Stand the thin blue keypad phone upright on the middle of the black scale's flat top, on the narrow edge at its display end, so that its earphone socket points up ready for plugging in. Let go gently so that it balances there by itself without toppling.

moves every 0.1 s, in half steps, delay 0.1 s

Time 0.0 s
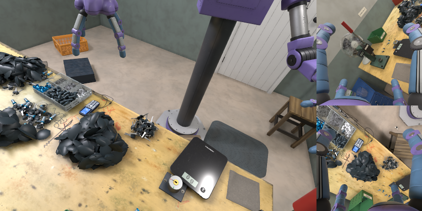C544 R455574404500600500582500443195t500390679i609500679m500609679r391500679 L641574319408512464464500593195t500610679i610500679m500390679r390500679

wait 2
R501500498
R502502497498496499500
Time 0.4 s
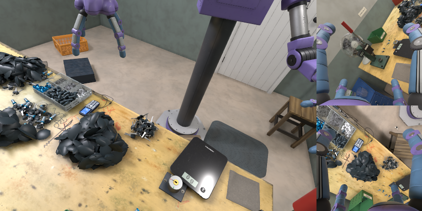C544 R455574404500600500582500443195t500390679i609500679m500609679r391500679 L641574319408512464464500593195t500610679i610500679m500390679r390500679

R504502495497494498500
R506502495496492495500
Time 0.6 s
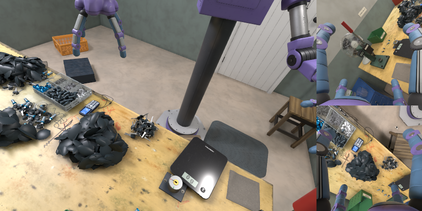C544 R455575404501600499583499445195t500390679i609500679m500609679r391500679 L641574319408512464464500593195t500610679i610500679m500390679r390500679

R509502492495490494500
R511504488493490492500
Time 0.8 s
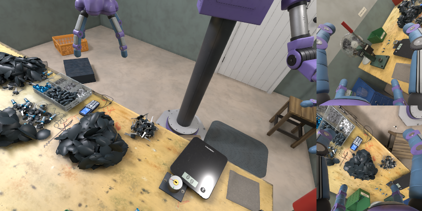C544 R456575403503600498585497447195t500390679i609500679m500609679r391500679 L641574319408512464464500593195t500610679i610500679m500390679r390500679

R512504487492488491500
R515506486490484490500
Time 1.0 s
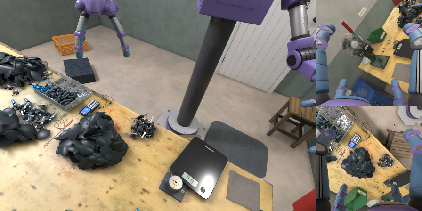C544 R457575402506600496587493451195t500390679i609500679m500609679r391500679 L641574319408512464464500593195t500610679i610500679m500390679r390500679

R515504484489482492500
R516504482487482490500
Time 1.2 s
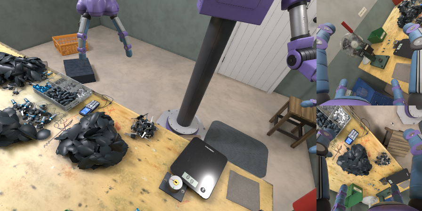C544 R459576400510599492589488457195t500390679i609500679m500609679r391500679 L641574319408512464464500593195t500610679i610500679m500390679r390500679

R518504479486480489500
R518502476483480490500
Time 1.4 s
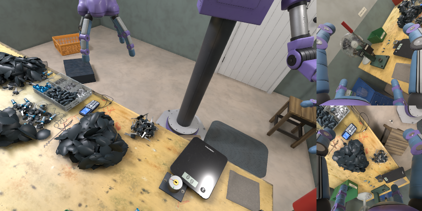C544 R461576398514598489592483464195t500390679i609500679m500609679r391500679 L641574319408512464464500593195t500610679i610500679m500390679r390500679

R518500473480478490500
R519500472477478490500
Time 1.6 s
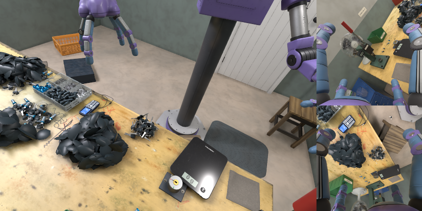C544 R463576395518597484594478473195t500390679i609500679m500609679r391500679 L641574319408512464464500593195t500610679i610500679m500390679r390500679

R519498472476476489500
R518496469474476491500
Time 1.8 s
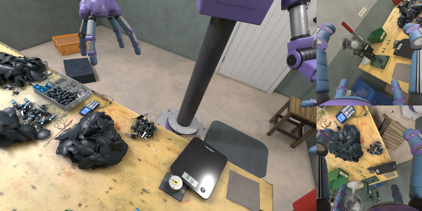C544 R466576392523595478595473483195t500390679i609500679m500609679r391500679 L641574319408512464464500593195t500610679i610500679m500390679r390500679

R518494466470476493500
R516494465469476494500
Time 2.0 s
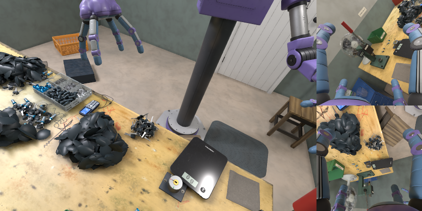C544 R468575388529591471595469494195t500390679i609500679m500609679r391500679 L641574319408512464464500593195t500610679i610500679m500390679r390500679

R515490464466478495500
R512488461465480496500
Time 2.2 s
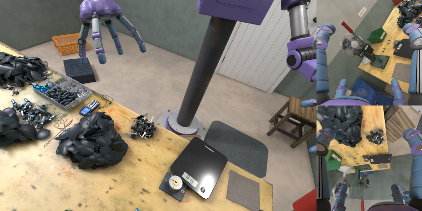C544 R470574384533587464594467507195t500390679i609500679m500609679r391500679 L641574319408512464464500593195t500610679i610500679m500390679r390500679

R510484460464480498500
R506482459462480501500
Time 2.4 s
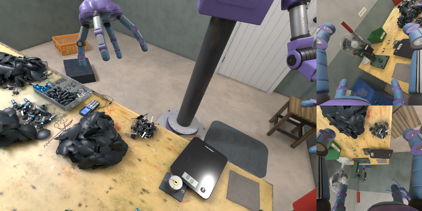C544 R471573380537582456593467518195t500390679i609500679m500609679r391500679 L641574319408512464464500593195t500610679i610500679m500390679r390500679

R501482458460484503500
R496480459459486504500
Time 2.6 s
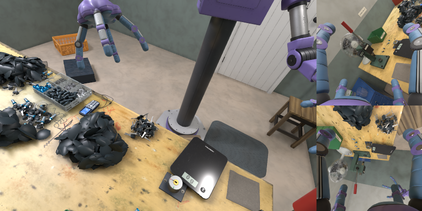C544 R472571375540575448591472529195t500390679i609500679m500609679r391500679 L641574319408512464464500593195t500610679i610500679m500390679r390500679

R490480460460488507500
R484480461459490512500
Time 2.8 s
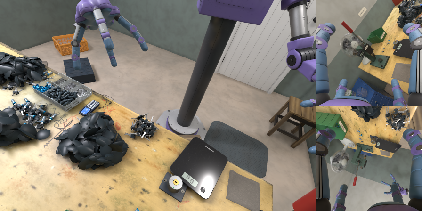C544 R471568371542568440590478538195t500390679i609500679m500609679r391500679 L641574319408512464464500593195t500610679i610500679m500390679r390500679

R480480463458494513500
R478478463459496514500
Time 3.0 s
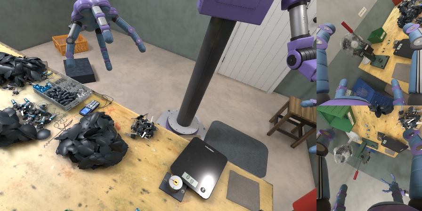C544 R470566367541560432589489544195t500390679i609500679m500609679r391500679 L641574319408512464464500593195t500610679i610500679m500390679r390500679

R471480466461500516500
R464484468463504520500
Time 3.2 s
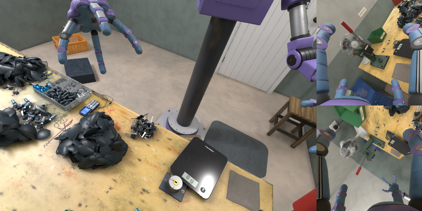C544 R467563363539552424589500546195t500390679i609500679m500609679r391500679 L641574319408512464464500593195t500610679i610500679m500390679r390500679

R460486473466506522500
R456488475469508524500
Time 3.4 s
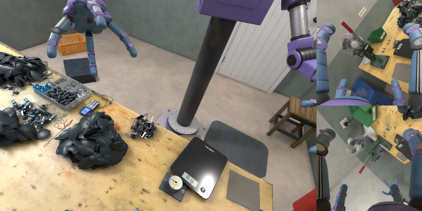C544 R463561359534544417589513544195t500390679i609500679m500609679r391500679 L641574319408512464464500593195t500610679i610500679m500390679r390500679

R452492477471510526500
R448496483472512527500
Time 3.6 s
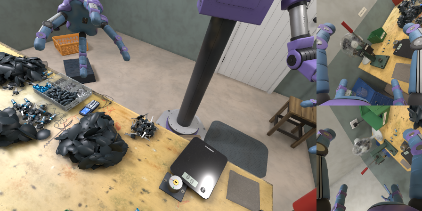C544 R458559357528538412588526539195t500390679i609500679m500609679r391500679 L641574319408512464464500593195t500610679i610500679m500390679r390500679

R447500488477514528500
R446504492481518528500
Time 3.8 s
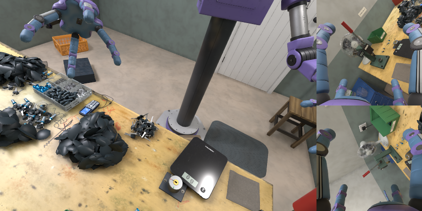C544 R452559355521532408586538533195t500390679i609500679m500609679r391500679 L641574319408512464464500593195t500610679i610500679m500390679r390500679

R444506495487518528500
R446510499490518527500
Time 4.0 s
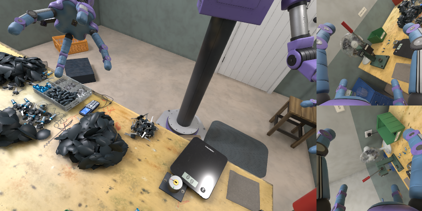C544 R446559354512528405584549525195t500390679i609500679m500609679r391500679 L641574319408512464464500593195t500610679i610500679m500390679r390500679

R446516502494518528500
R445520506497518528500
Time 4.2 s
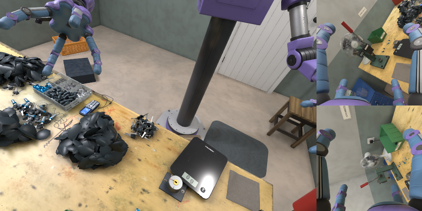C544 R440560354504525403579558518195t500390679i609500679m500609679r391500679 L641574319408512464464500593195t500610679i610500679m500390679r390500679

R448526509500518527500
R452532511505518526500
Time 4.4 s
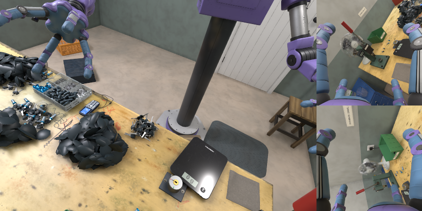C544 R433562354495525403574566513195t500390679i609500679m500609679r391500679 L641574319408512464464500593195t500610679i610500679m500390679r390500679

R455534514509516524500
R458538513512514524500
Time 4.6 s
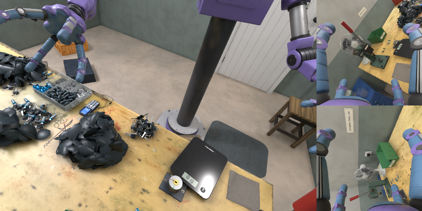C544 R428566356487525404568573510195t500390679i609500679m500609679r391500679 L641574319408512464464500593195t500610679i610500679m500390679r390500679

R462544514516512522500
R464550518519512522500
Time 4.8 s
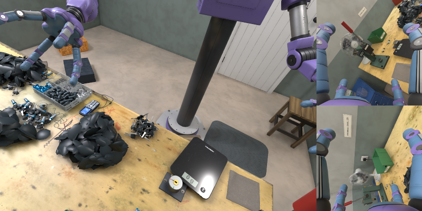C544 R424569358481527406563577510195t500390679i609500679m500609679r391500679 L641574319408512464464500593195t500610679i610500679m500390679r390500679

R468558523522510524500
R475556524522508521500
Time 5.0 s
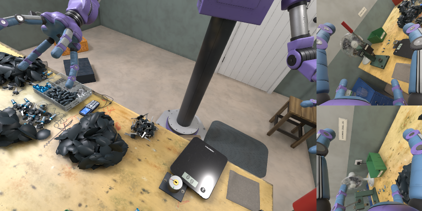C544 R420575360475532409557581513195t500390679i609500679m500609679r391500679 L641574319408512464464500593195t500610679i610500679m500390679r390500679

R480548523521506516500
R485550524522504514500
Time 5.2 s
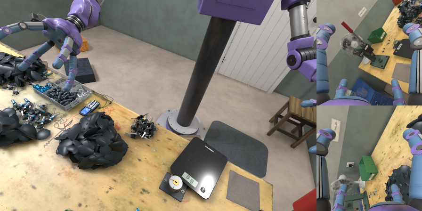C544 R417581362470537412551584518195t500390679i609500679m500609679r391500679 L641574319408512464464500593195t500610679i610500679m500390679r390500679

R488550523522502514500
R493548522522500511500
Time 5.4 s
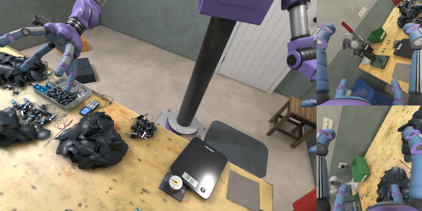C544 R416587365467542416547585524195t500390679i609500679m500609679r391500679 L641574319408512464464500593195t500610679i610500679m500390679r390500679

R497546520520498510500
R500546520521496508500
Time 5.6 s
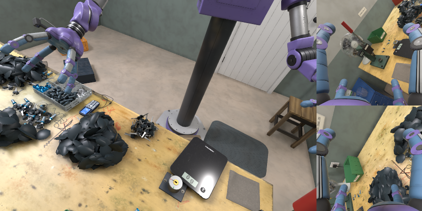C544 R415592367465547419543585531195t500390679i609500679m500609679r391500679 L641574319408512464464500593195t500610679i610500679m500390679r390500679

R503544520521496508500
R506542519520494507500
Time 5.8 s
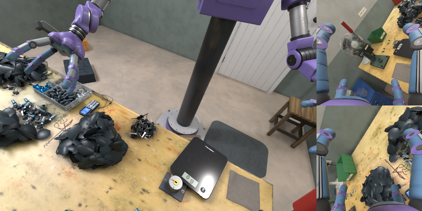C544 R415597370465552422540584538195t500390679i609500679m500609679r391500679 L641574319408512464464500593195t500610679i610500679m500390679r390500679

R508538519516494505500
R507534518516494505500
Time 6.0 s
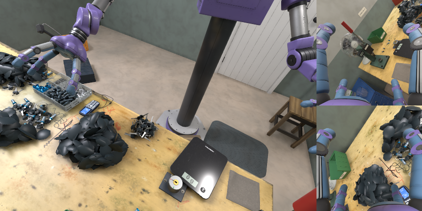C544 R416601372465556425536582544195t500390679i609500679m500609679r391500679 L641574319408512464464500593195t500610679i610500679m500390679r390500679

R508532516515494504500
R510530513513494502500
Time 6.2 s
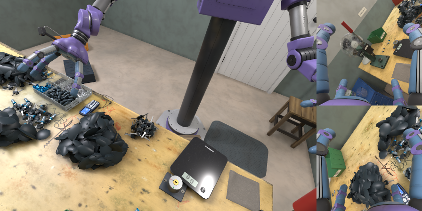C544 R416605374466560427534580550195t500390679i609500679m500609679r391500679 L641574319408512464464500593195t500610679i610500679m500390679r390500679

R509526512513494502500
R508522509512494501500
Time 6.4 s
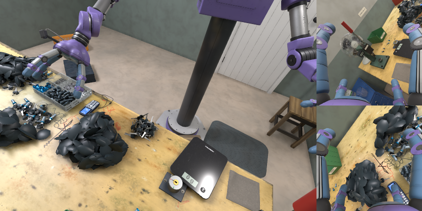C544 R418608375467563429532578554195t500390679i609500679m500609679r391500679 L641574319408512464464500593195t500610679i610500679m500390679r390500679

R508518509510494500500
R507516508507494500500
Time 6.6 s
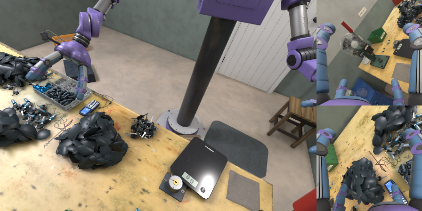C544 R418611376468565431530576558195t500390679i609500679m500609679r391500679 L641574319408512464464500593195t500610679i610500679m500390679r390500679

R505512506506496502500
R504510505504498501500
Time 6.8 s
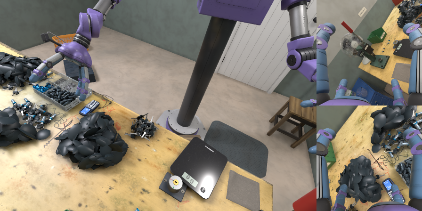C544 R419612377469567432529575560195t500390679i609500679m500609679r391500679 L641574319408512464464500593195t500610679i610500679m500390679r390500679

R503506502503498500500
hold
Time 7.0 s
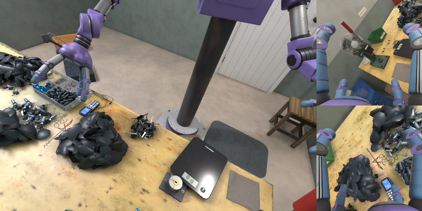C544 R420613377470568433528574562195t500390679i609500679m500609679r391500679 L641574319408512464464500593195t500610679i610500679m500390679r390500679

hold
R500518500
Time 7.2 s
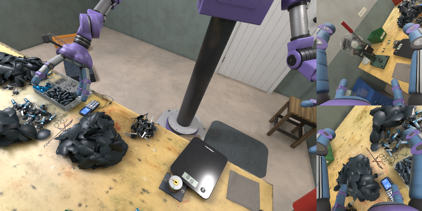C544 R420613377470568433528573562195t500390679i609500679m500609679r391500679 L641574319408512464464500593195t500610679i610500679m500390679r390500679

R498536499
R498548499500502500500
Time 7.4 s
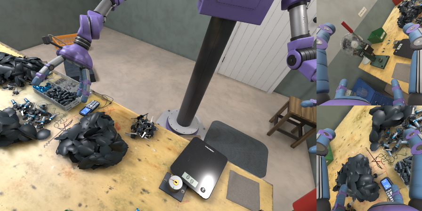C544 R420616377470568433528573562195t500390679i609500679m500609679r391500679 L641574319408512464464500593195t500610679i610500679m500390679r390500679

R498550499
R501548498500502500500
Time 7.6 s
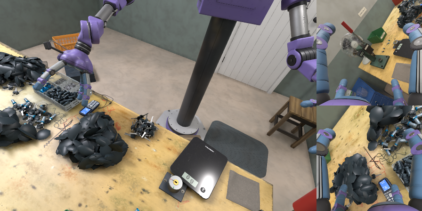C544 R419621377470568433528573562195t500390679i609500679m500609679r391500679 L641574319408512464464500593195t500610679i610500679m500390679r390500679

R498542499
R500534500
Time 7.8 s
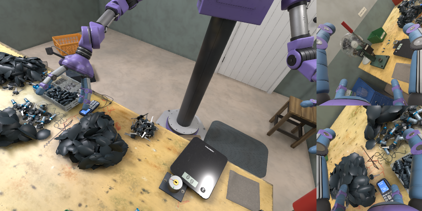C544 R419626377470568434529573562195t500390679i609500679m500609679r391500679 L641574319408512464464500593195t500610679i610500679m500390679r390500679

R500524500
R504514498
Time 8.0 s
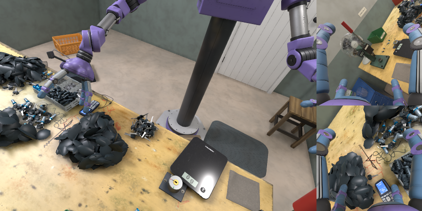C544 R419629377469568434529573562195t500390679i609500679m500609679r391500679 L641574319408512464464500593195t500610679i610500679m500390679r390500679

R511508498
R518502499
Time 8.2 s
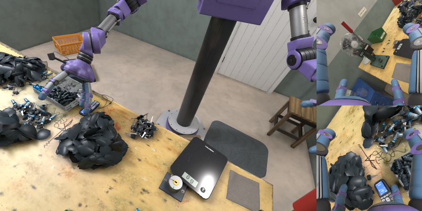C544 R420631377469568434529573562195t500390679i609500679m500609679r391500679 L641574319408512464464500593195t500610679i610500679m500390679r390500679

R521500498
R522500497
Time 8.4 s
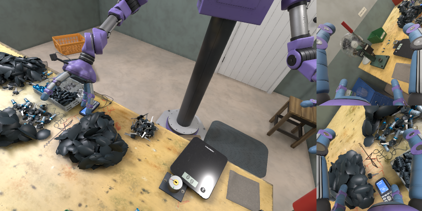C544 R422631377469568434529573562195t500390679i609500679m500609679r391500679 L641574319408512464464500593195t500610679i610500679m500390679r390500679

R524500495
R522500497
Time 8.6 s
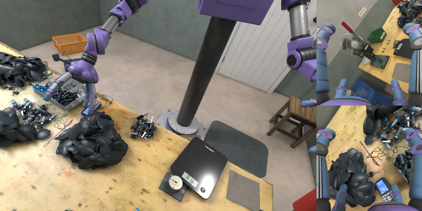C544 R424631376469568434528573562195t500390679i609500679m500609679r391500679 L641574319408512464464500593195t500610679i610500679m500390679r390500679

R517498498
R504488498
